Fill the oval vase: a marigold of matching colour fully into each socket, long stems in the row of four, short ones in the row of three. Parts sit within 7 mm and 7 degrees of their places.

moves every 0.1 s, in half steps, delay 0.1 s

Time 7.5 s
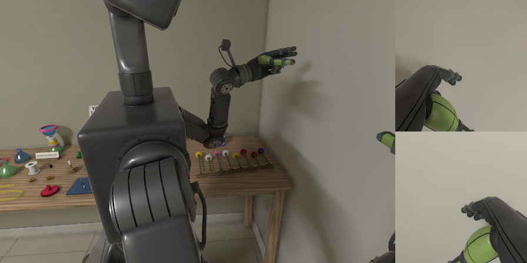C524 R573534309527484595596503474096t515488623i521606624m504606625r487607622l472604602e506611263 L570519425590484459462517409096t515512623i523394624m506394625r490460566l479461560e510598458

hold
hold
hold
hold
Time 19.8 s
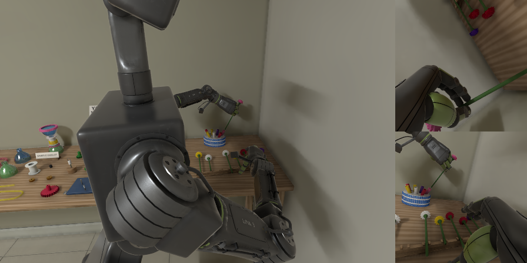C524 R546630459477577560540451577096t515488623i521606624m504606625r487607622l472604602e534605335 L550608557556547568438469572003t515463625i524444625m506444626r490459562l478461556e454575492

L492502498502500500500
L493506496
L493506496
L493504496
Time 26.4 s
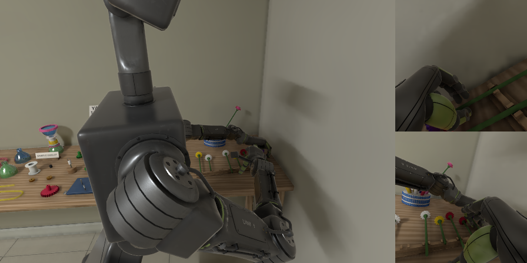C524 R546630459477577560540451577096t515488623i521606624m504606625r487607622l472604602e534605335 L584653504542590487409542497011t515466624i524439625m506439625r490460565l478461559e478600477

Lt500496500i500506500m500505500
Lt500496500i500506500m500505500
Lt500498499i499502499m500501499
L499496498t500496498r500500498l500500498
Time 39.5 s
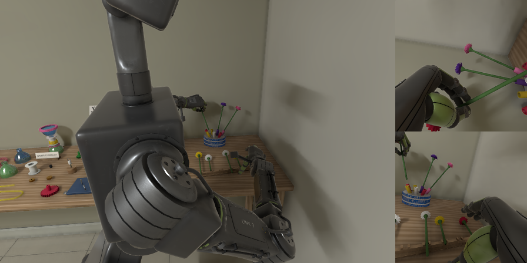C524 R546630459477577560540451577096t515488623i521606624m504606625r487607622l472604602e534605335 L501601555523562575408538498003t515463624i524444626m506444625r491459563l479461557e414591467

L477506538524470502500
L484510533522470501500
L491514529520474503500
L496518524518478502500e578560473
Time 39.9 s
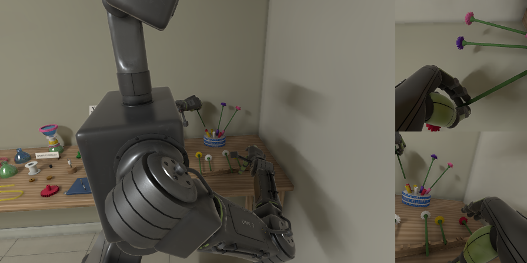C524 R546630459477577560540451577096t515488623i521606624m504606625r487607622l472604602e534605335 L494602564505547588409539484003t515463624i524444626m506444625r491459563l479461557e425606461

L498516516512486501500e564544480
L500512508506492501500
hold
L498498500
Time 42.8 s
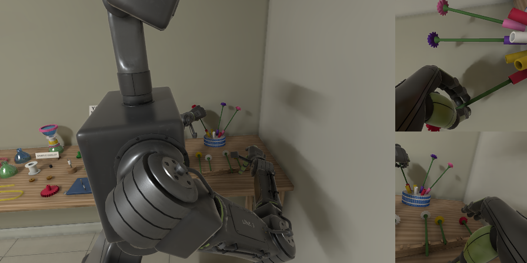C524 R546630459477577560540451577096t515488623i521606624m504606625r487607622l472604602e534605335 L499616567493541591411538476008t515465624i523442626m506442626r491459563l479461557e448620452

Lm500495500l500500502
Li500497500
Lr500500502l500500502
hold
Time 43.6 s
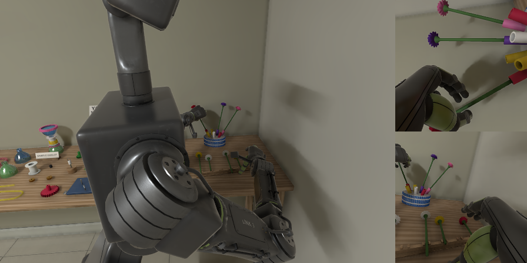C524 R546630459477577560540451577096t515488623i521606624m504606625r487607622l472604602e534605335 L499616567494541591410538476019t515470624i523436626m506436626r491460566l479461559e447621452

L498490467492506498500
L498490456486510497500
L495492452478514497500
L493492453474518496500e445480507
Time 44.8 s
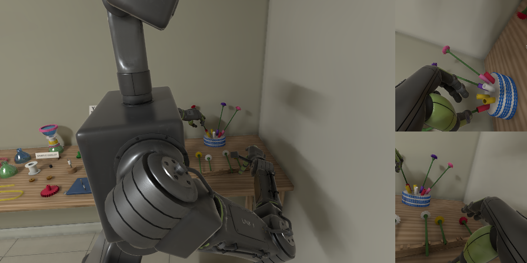C524 R546630459477577560540451577096t515488623i521606624m504606625r487607622l472604602e534605335 L497619535526580554408538490020t515470624i523436626m506436626r491460566l479461559e424613449

L493522435468518496500
L493526433466518496500
L493528433466518496500
L495530435468518495500
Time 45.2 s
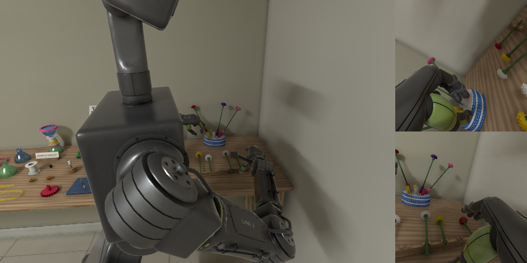C524 R546630459477577560540451577096t515488623i521606624m504606625r487607622l472604602e534605335 L497624522534588533408538493020t515470624i523436626m506436626r491460566l479461559e421612446

L496532439468518495500
L497534446468518496500
L499532454468516496500
L499530463472512495500
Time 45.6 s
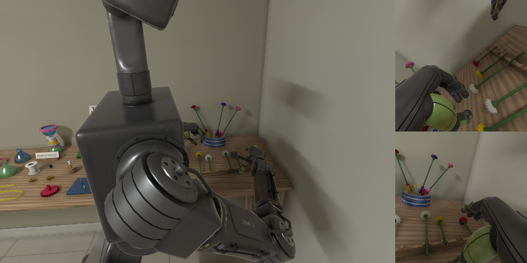C524 R546630459477577560540451577096t515488623i521606624m504606625r487607622l472604602e534605335 L496632508540591506409541496020t515470624i523436626m506436626r491460566l479461559e419612443

L500520475480510497500
L500512484488506499500
L499504494494502499500
hold
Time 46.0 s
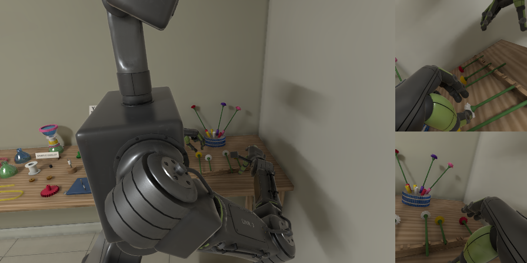C524 R546630459477577560540451577096t515488623i521606624m504606625r487607622l472604602e534605335 L497637502542590489409542496020t515470624i523436626m506436626r491460566l479461559e420612444

L499498498
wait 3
L500498498
hold
L500498498
L500498498
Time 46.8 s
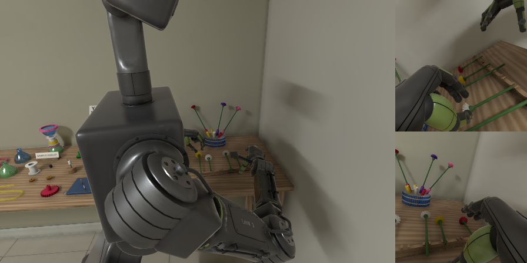C524 R546630459477577560540451577096t515488623i521606624m504606625r487607622l472604602e534605335 L497637502543590488410543495020t515470624i523436626m506436626r491460566l479461559e420613444

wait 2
L499510496t500497499i500502499m500502499
L497522495t501496499r499500498l500500498
L494538492t500498500i500501500r499500500l501500500
L494550490t500499500r500500499l500500499
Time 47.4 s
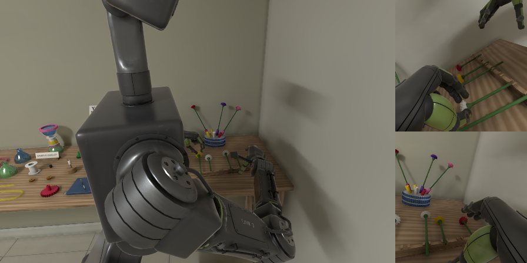C524 R546630459477577560540451577096t515488623i521606624m504606625r487607622l472604602e534605335 L496641501543590488410543496015t515468624i523438625m506437625r490460565l479461559e420613443

L498550489r500500498l500500499
L502540492t500499500i500501500m500501500l500500498
L503528495r500500498
L503514495t500498500i500504500m500503500r500500503l500500502
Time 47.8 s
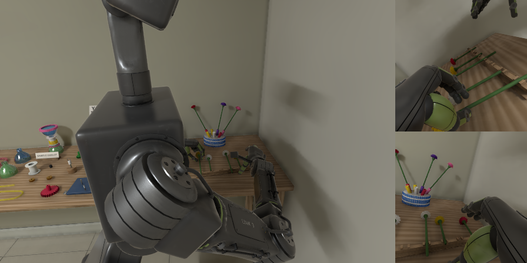C524 R546630459477577560540451577096t515488623i521606624m504606625r487607622l472604602e534605335 L496651500543589488410543495014t515467624i523438625m506438625r490460563l479461557e422615440

L503506497500502502500t500497500i500504500m500504500r500500503
Li500505500
Lt500497500i500505500m500504500
Li500505500m500504500
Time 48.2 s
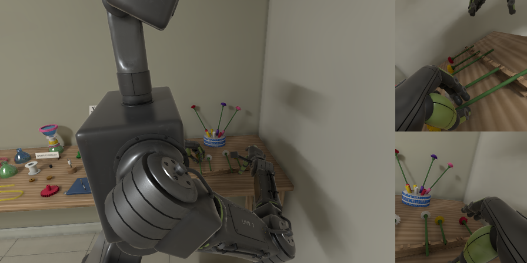C524 R546630459477577560540451577096t515488623i521606624m504606625r487607622l472604602e534605335 L497653499542590487409542496007t515464624i524443625m506442625r490460566l478461559e423616441

Lt500497501i500505500m500504501
Lt500502500i500500499m500504500
Lt500498499i499502499m500501499
Lt500497499r500500498l501500498
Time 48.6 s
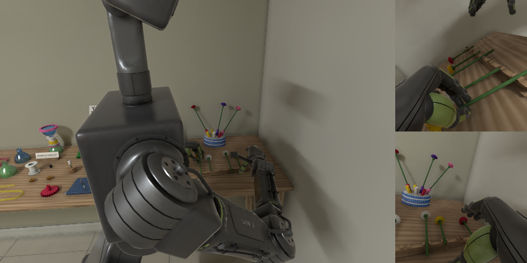C524 R546630459477577560540451577096t515488623i521606624m504606625r487607622l472604602e534605335 L497653499542590487409542496004t515465625i524445625m506446626r490460566l478461559e423616441

Lt500495499i500503500r500500497
L500488498502500499500l500500498e505504497
L500474500504500499500t500497499l500500498
L501454504510498500500r500499499
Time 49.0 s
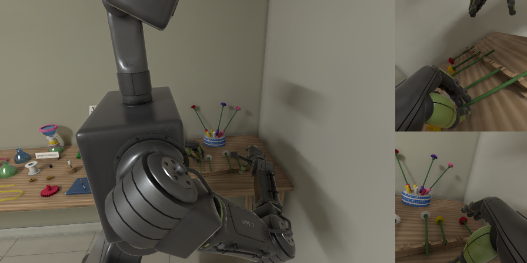C524 R546630459477577560540451577096t515488623i521606624m504606625r487607622l472604602e534605335 L497650500543590489410542497003t515464624i524446626m506444625r490460563l478461557e423616440

L502436509518498500500
L505424515527498498500
L505418524532498497500
L507418532533498498500e498492516
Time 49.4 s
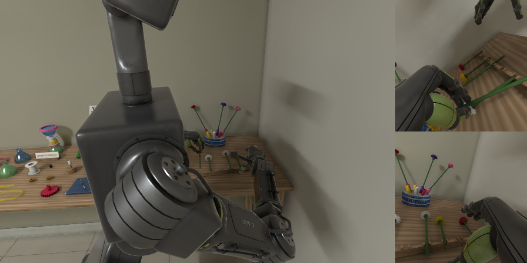C524 R546630459477577560540451577096t515488623i521606624m504606625r487607622l472604602e534605335 L497638503543590503410543502003t515464624i524446626m506444625r490459562l479461556e420614440

L509420539535498498500
L512426546537498499500
L512430552537498499500
L513434557537498499500
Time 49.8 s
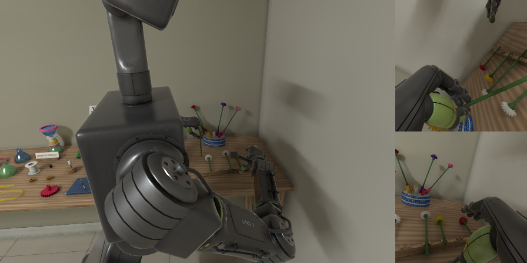C524 R546630459477577560540451577096t515488623i521606624m504606625r487607622l472604602e534605335 L499621514543586527410541511003t515464624i524446626m506444625r490459562l479461556e420612445

L514438561537498499500
L514444563535496498500
L515450565535496498500
L515456567537498499500
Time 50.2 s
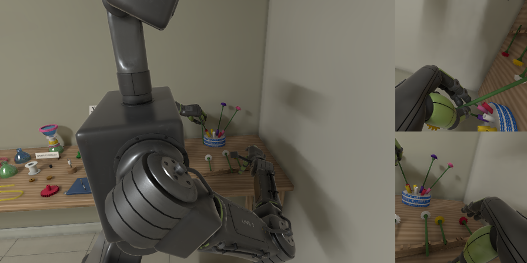C524 R546630459477577560540451577096t515488623i521606624m504606625r487607622l472604602e534605335 L502609528542576550409537520003t515464624i524446626m506444625r490459562l479461556e422609453

L517462568538498497500
L517470566538498497500
L518476562537496499500
L517482559537496499500
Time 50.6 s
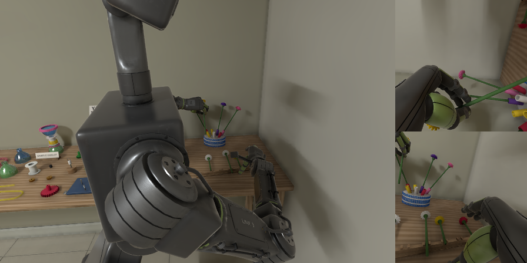C524 R546630459477577560540451577096t515488623i521606624m504606625r487607622l472604602e534605335 L505601544542559569409531528003t515464624i524446626m506444625r490459562l479461556e428608460

L517488558537498499500
L518498552535498498500
L517506547535496498500t501496499r500500499l500499500
L515514539531498499500
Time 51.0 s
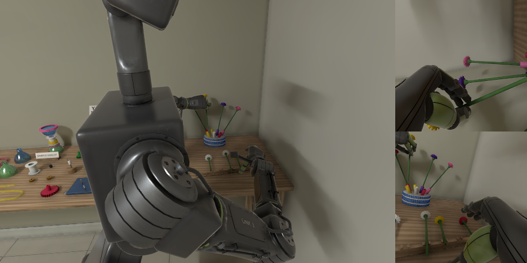C524 R546630459477577560540451577096t515488623i521606624m504606625r487607622l472604602e534605335 L510599559540535585409522534003t515464624i524446626m506444625r490459562l479461556e437609465

L513516532525498500500
L509512521516498500500
L506508510508500500500
L503504503504500499500
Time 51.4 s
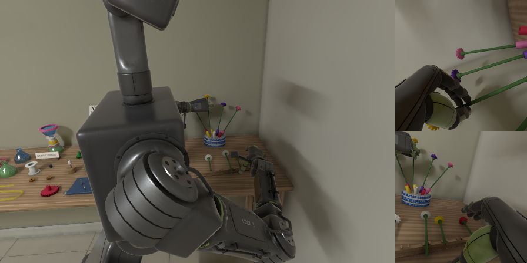C524 R546630459477577560540451577096t515488623i521606624m504606625r487607622l472604602e534605335 L512602565539524589408518536003t515464624i524446626m506444625r490459562l478460556e442610465

hold
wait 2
L497496497
hold
L497494497
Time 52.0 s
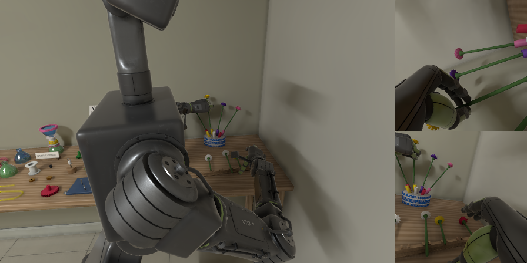C524 R546630459477577560540451577096t515488623i521606624m504606625r487607622l472604602e534605335 L512603565539523589408518536003t515464624i524446626m506444625r490459562l478460556e443611465

L497494497
hold
hold
L499500496499500498500
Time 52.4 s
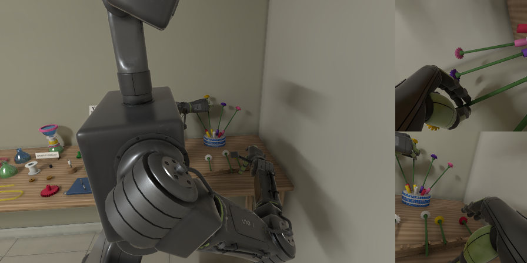C524 R546630459477577560540451577096t515488623i521606624m504606625r487607622l472604602e534605335 L512602565539523589408518536003t515464624i524446626m506444625r490459562l478460556e443611465

L501502494497500497500
L501502494495500497500
L501500496495500495500
L499502496497500495500
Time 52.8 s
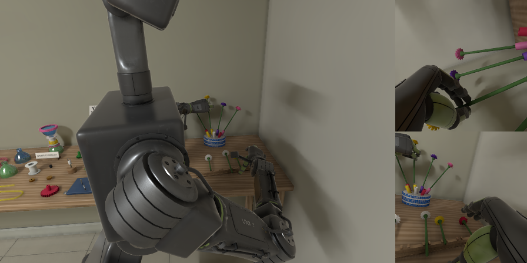C524 R546630459477577560540451577096t515488623i521606624m504606625r487607622l472604602e534605335 L513603564540525588409521535003t515464624i524446626m506444625r490459562l478460556e443611465

L499500496497500497500
L499498496
L499498496
L499504496
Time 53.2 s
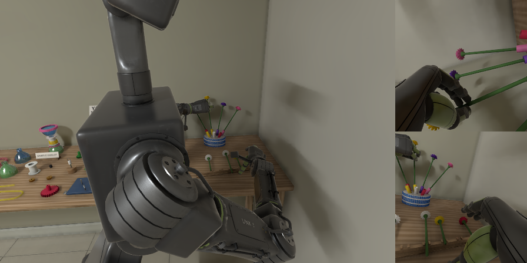C524 R546630459477577560540451577096t515488623i521606624m504606625r487607622l472604602e534605335 L513604564540526588409523535003t515464624i524446626m506444625r490459562l478460556e444611464

L501508496
L501506496
L499504496
hold
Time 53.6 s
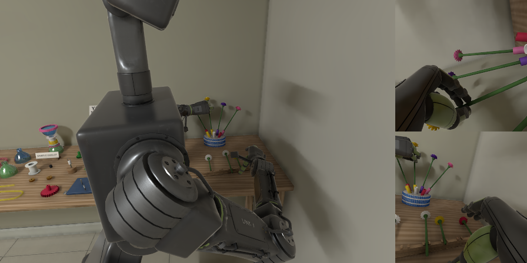C524 R546630459477577560540451577096t515488623i521606624m504606625r487607622l472604602e534605335 L513606564540526588409523535003t515464624i524446626m506444625r490459562l478460556e444612464

hold
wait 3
L500496498
hold
hold
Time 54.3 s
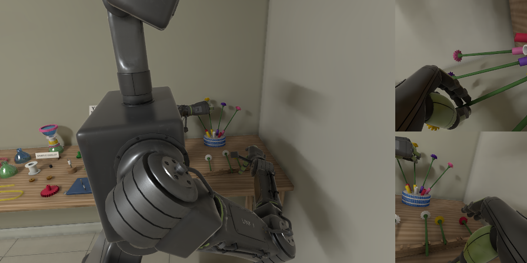C524 R546630459477577560540451577096t515488623i521606624m504606625r487607622l472604602e534605335 L513606564540526588409523535003t515464624i524446626m506444625r490459562l478460556e444612464

hold
L499504496t501497499
L501514494m500501500r500500501
L501520494t501498499
L501522494
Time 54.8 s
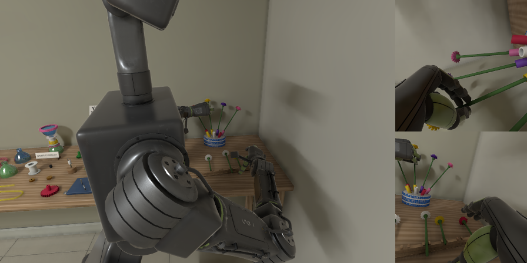C524 R546630459477577560540451577096t515488623i521606624m504606625r487607622l472604602e534605335 L514609563540526588409523535004t516464624i524446626m506444625r490459562l478460556e445613463

L501520494l501501501
L499514494t500498500i499501500
L499506496t500499500i500501500l500499500
L499502496t500501500i500499500m500499500l499499499
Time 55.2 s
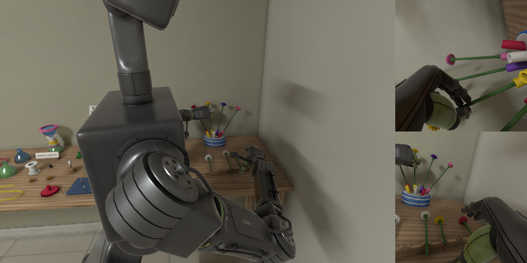C524 R546630459477577560540451577096t515488623i521606624m504606625r487607622l472604602e534605335 L514613563540526588409523535004t516464624i524446626m506444625r490459563l479461557e446614461

Lt500503500i500496500m500496500
Lt500505500i500494500m500494500
Lt500506500i500489500m500492500r500500501l501500501
Lt500503500i500493499m500495500r500500502
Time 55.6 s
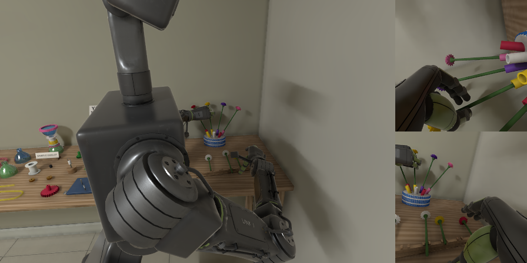C524 R546630459477577560540451577096t515488623i521606624m504606625r487607622l472604602e534605335 L514613563540526588409523535015t515469624i524440626m506438625r490459563l478460556e446615461

Ll500500502
Lr500500502
hold
Lr500501501l501501501
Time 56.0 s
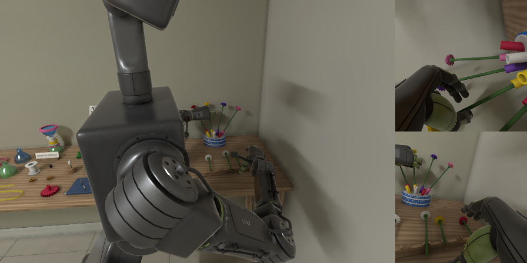C524 R546630459477577560540451577096t515488623i521606624m504606625r487607622l472604602e534605335 L514613563540526588409523535019t515470624i524436625m506436625r490459565l478460558e446615461

L497496495l501501501
L495496486
L492496473496500499500e492510484
L490494455490500500500e477510476
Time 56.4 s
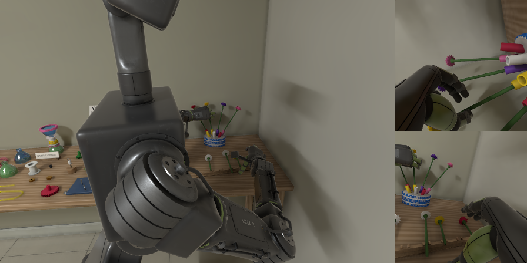C524 R546630459477577560540451577096t515488623i521606624m504606625r487607622l472604602e534605335 L514613561540526588409523535019t515470624i524436625m506436625r490460566l479461559e445615460

L491494442483500502500e463506475
L496496437474502504500e457498483
L505498437466502506500e463492493
L512500439464502506500
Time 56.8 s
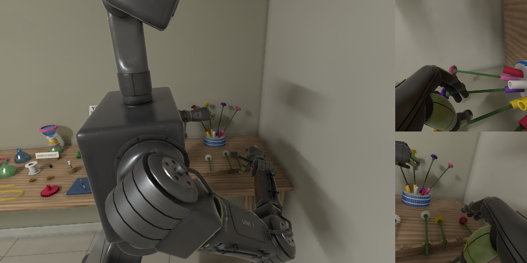C524 R546630459477577560540451577096t515488623i521606624m504606625r487607622l472604602e534605335 L513614547540543581409527531019t515470624i524436625m506436625r490460566l479461559e436616455

L520502441462502505500
L526506442462500505500
L531510446461500507500
L535512447462502505500
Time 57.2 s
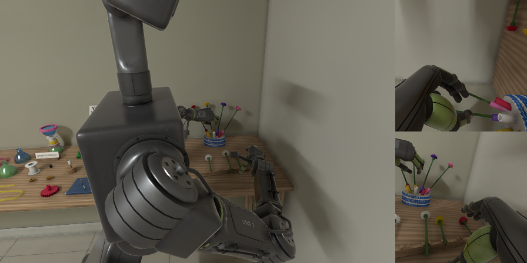C524 R546630459477577560540451577096t515488623i521606624m504606625r487607622l472604602e534605335 L518616536539563568408531524019t515470624i524436625m506436625r490460566l479461559e434615455

L539512450462502505500
L543516451462502505500
L546518453462502505500
L546520455462502505500
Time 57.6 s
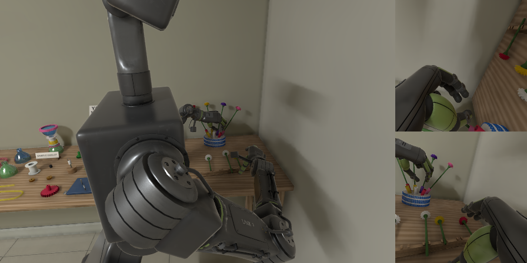C524 R546630459477577560540451577096t515488623i521606624m504606625r487607622l472604602e534605335 L529621524536583543407533515019t515470624i524436625m506436625r490460566l479461559e439614460

L545520457461502507500
L545522459463502508500
L544524463464502506500
L541526465462500505500
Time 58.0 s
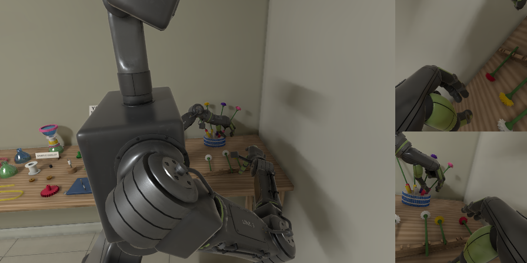C524 R546630459477577560540451577096t515488623i521606624m504606625r487607622l472604602e534605335 L537627516533592521406532508019t515470624i524436625m506436625r490460566l479461559e445613463

L538524468462500505500
L534526471464502506500
L528526476464502506500
L522524478466502504500
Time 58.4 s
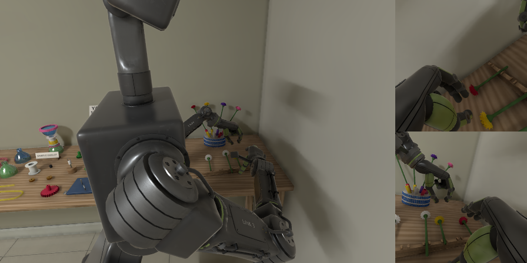C524 R546630459477577560540451577096t515488623i521606624m504606625r487607622l472604602e534605335 L546634508529595490404529499019t515470624i524436625m506436625r490460566l479461559e456612466

L516520483470500503500
L509514488479500503500
L504508493487500501500
L501502496496500501500
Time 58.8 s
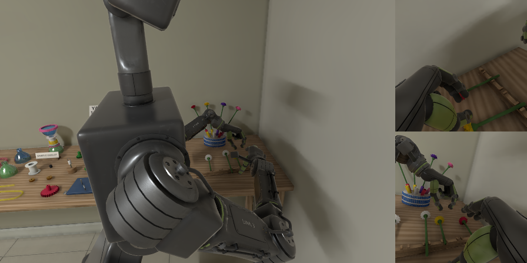C524 R546630459477577560540451577096t515488623i521606624m504606625r487607622l472604602e534605335 L549637505527593475404526495019t515470624i524436625m506436625r490460566l479461559e460612467

L499498496
hold
hold
L495508495
L492522492t500498500m500501500r500500499
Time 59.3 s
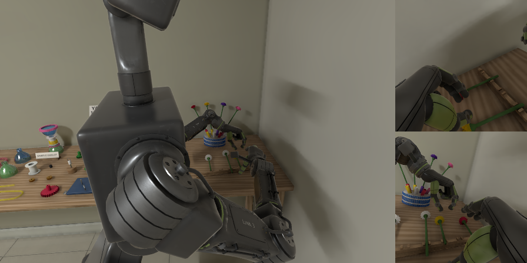C524 R546630459477577560540451577096t515488623i521606624m504606625r487607622l472604602e534605335 L549638505526593474404526495019t515470624i524436625m506436625r490460566l479461559e460612467

L488536489t500497500i500504500m500503500r500500501
L485546486i500501500m500501500r500500499
L487548485500502500500i500503500m500502500r500500501
L493540486t500498500i499500500r500500499
